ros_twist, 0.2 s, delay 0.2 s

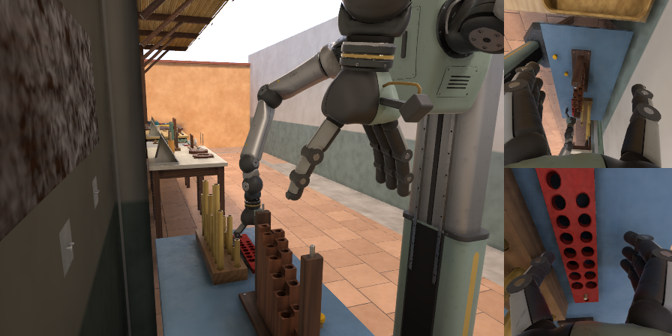R 360 -394 36, 0 1 -100, -100 3 0, 99, tips 0 -59 145, 23 57 146, 0 58 146, -23 58 147. L 476 355 461, -1 -17 -99, 100 -1 -1, 126, tips 0 76 145, 23 -74 147, 0 -74 147, -23 -74 147. Base. Camera 728 721 567, -30 -93 -20, -95 31 0

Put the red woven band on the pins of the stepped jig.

right_twist: {linear: {x: 0.000, y: -0.001, z: -0.005}, angular: {x: 0.00, y: 0.00, z: 0.00}}
right_gripper: {position: 0.096}
right_thumb: {thumb_x: 0.000, thumb_y: 0.017, thumb_z: 0.000}
right_index: {index_x: 0.000, index_y: -0.017, index_z: 0.000}
right_middle: {middle_x: 0.000, middle_y: -0.015, middle_z: 0.001}
right_ring: {ring_x: 0.000, ring_y: -0.005, ring_z: -0.005}
left_twist: {linear: {x: 0.000, y: 0.000, z: 0.000}, angular: {x: 0.00, y: 0.00, z: 0.00}}
left_gripper: {position: 0.126}
left_thumb: {thumb_x: 0.000, thumb_y: 0.000, thumb_z: 0.000}
left_index: {index_x: 0.000, index_y: 0.000, index_z: 0.000}
left_middle: {middle_x: 0.000, middle_y: 0.000, middle_z: 0.000}
left_ring: {ring_x: 0.000, ring_y: 0.000, ring_z: 0.000}
cmd_vel: {linear: {x: 0.000, y: 0.000}, angular: {z: 0.00}}
